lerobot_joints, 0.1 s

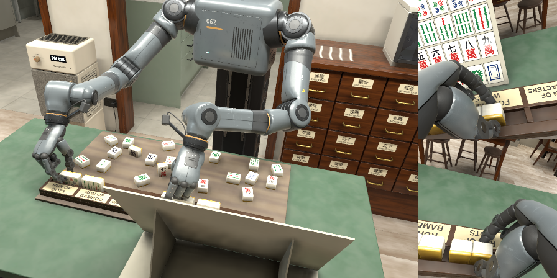R joints 35 31 -16 78 37 -66 35, 720 -253 53, 0 34 -94, 98 -17 -6, 11, tips 16 27 123, 25 64 125, 6 45 63, -14 42 57. L joints 37 19 -38 88 11 -76 78, 679 50 57, 11 -33 -94, -91 -41 4, 10, tips 16 -28 123, 25 -65 125, 6 -45 64, -13 -42 57. Torso joints 613. Base. Camera 1302 377 675, -79 -29 -53, -37 93 5
{"right_j1.pos": 35.4, "right_j2.pos": 30.7, "right_j3.pos": -15.8, "right_j4.pos": 77.6, "right_j5.pos": 37.2, "right_j6.pos": -66.3, "right_j7.pos": 35.1, "right_grip.pos": 11, "right_thumb_x.pos": 16.0, "right_thumb_y.pos": 27.4, "right_thumb_z.pos": 123.4, "right_index_x.pos": 25.1, "right_index_y.pos": 64.3, "right_index_z.pos": 124.9, "right_middle_x.pos": 5.6, "right_middle_y.pos": 45.1, "right_middle_z.pos": 63.2, "right_ring_x.pos": -13.5, "right_ring_y.pos": 42.4, "right_ring_z.pos": 56.8, "left_j1.pos": 37.5, "left_j2.pos": 18.8, "left_j3.pos": -37.6, "left_j4.pos": 87.7, "left_j5.pos": 10.7, "left_j6.pos": -75.6, "left_j7.pos": 78.3, "left_grip.pos": 10, "left_thumb_x.pos": 16.2, "left_thumb_y.pos": -28.5, "left_thumb_z.pos": 123.1, "left_index_x.pos": 25.2, "left_index_y.pos": -65.5, "left_index_z.pos": 124.7, "left_middle_x.pos": 5.6, "left_middle_y.pos": -44.6, "left_middle_z.pos": 63.6, "left_ring_x.pos": -13.5, "left_ring_y.pos": -42.2, "left_ring_z.pos": 57.0, "t1.pos": 613.5, "forward.pos": 0.0, "left.pos": 0.0, "turn_left.pos": 0.0}

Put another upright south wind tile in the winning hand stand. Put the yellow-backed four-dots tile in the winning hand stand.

{"right_j1.pos": 36.2, "right_j2.pos": 31.5, "right_j3.pos": -14.8, "right_j4.pos": 77.8, "right_j5.pos": 40.5, "right_j6.pos": -67.2, "right_j7.pos": 32.0, "right_grip.pos": 24, "right_thumb_x.pos": 16.5, "right_thumb_y.pos": 16.8, "right_thumb_z.pos": 123.4, "right_index_x.pos": 26.1, "right_index_y.pos": 74.9, "right_index_z.pos": 124.9, "right_middle_x.pos": 5.6, "right_middle_y.pos": 43.6, "right_middle_z.pos": 68.7, "right_ring_x.pos": -13.5, "right_ring_y.pos": 41.4, "right_ring_z.pos": 61.3, "left_j1.pos": 38.6, "left_j2.pos": 18.8, "left_j3.pos": -37.6, "left_j4.pos": 87.9, "left_j5.pos": 10.8, "left_j6.pos": -77.6, "left_j7.pos": 77.8, "left_grip.pos": 23, "left_thumb_x.pos": 16.8, "left_thumb_y.pos": -18.9, "left_thumb_z.pos": 123.1, "left_index_x.pos": 26.2, "left_index_y.pos": -74.1, "left_index_z.pos": 124.7, "left_middle_x.pos": 5.6, "left_middle_y.pos": -43.6, "left_middle_z.pos": 69.1, "left_ring_x.pos": -13.5, "left_ring_y.pos": -40.7, "left_ring_z.pos": 61.5, "t1.pos": 613.7, "forward.pos": 0.0, "left.pos": 0.0, "turn_left.pos": 0.0}
